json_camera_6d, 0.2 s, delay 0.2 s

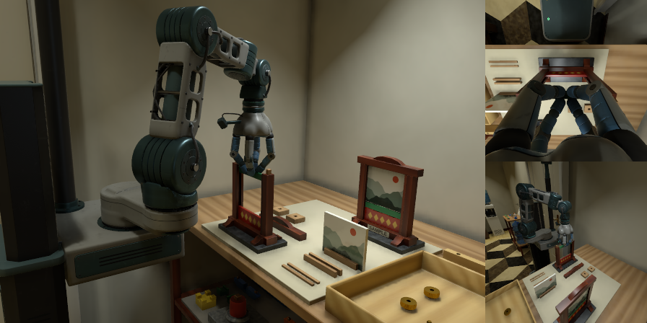R 27 21 1115, -1 97 22, 22 -22 95, 12, tips 0 -16 156, 15 0 156, 0 15 156, -15 0 156. Camera 482, 1 -97 -22
{"arm": {"position": [0.027, 0.021, 1.115], "rotation": [-0.976, -0.058, 0.209, 0.217, -0.216, 0.952], "gripper": 0.012, "thumb": [0.000, -0.016, 0.156], "index": [0.015, 0.000, 0.156], "middle": [0.000, 0.015, 0.156], "ring": [-0.015, 0.000, 0.156]}}

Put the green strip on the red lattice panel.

{"arm": {"position": [0.027, 0.074, 1.128], "rotation": [-0.976, -0.058, 0.210, 0.217, -0.217, 0.952], "gripper": 0.000, "thumb": [0.000, -0.007, 0.152], "index": [0.000, 0.000, 0.147], "middle": [0.001, -0.001, 0.147], "ring": [-0.001, 0.000, 0.148]}}
